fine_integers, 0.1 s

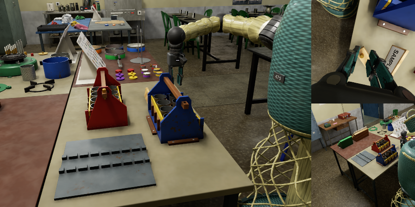R 465 -437 900, -1 -1 -100, 100 0 -1, 28. Base. Camera 808 785 1337, -17 -90 -41, -98 20 -1
46531,-43731,90026,22229,22199,-130,2841,0,0,0

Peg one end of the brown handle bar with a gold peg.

46524,-43735,87410,22224,22192,-121,2841,4,1,2
